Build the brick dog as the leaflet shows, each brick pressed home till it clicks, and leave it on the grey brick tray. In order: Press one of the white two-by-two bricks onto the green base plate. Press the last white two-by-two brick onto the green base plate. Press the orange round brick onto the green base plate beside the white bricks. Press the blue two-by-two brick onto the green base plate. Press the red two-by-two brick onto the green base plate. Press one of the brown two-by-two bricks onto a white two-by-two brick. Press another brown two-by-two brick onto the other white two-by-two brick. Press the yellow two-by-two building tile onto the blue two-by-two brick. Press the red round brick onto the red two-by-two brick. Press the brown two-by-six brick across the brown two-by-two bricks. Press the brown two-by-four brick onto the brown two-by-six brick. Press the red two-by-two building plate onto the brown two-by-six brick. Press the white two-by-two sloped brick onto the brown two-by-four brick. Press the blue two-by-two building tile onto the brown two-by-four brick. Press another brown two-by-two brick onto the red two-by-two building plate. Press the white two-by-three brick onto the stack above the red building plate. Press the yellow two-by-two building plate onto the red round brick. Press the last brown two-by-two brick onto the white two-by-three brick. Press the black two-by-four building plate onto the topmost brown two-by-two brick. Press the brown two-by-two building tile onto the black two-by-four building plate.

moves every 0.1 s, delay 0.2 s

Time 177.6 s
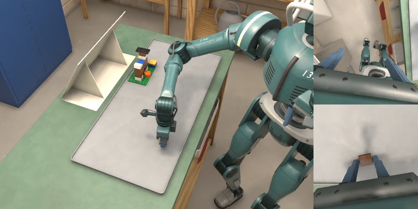C547 R509770442500600500515500599041e526711515 L600674374500600501444499583110e670622346

hold
hold
hold
hold
hold
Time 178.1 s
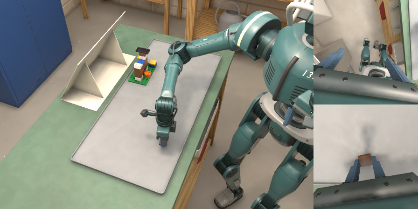C547 R509770442500600500515500599031e526711515 L600674374500600501444499583110e670622346

R499492506500501500500
R497485514
R494482529500501500500
R491482542500502500500
R490481549500503499500
R490481550
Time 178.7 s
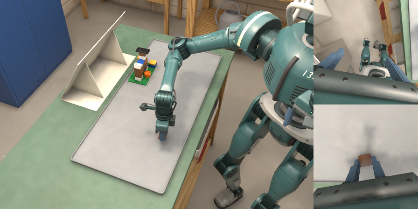C547 R508765448499600500516500599031e527708521 L600674374500600501444499583110e670622346

R489481551500502500500
R489482551500503500500
R489482551501503500500
R490482550501502499500
R490482550500502499500
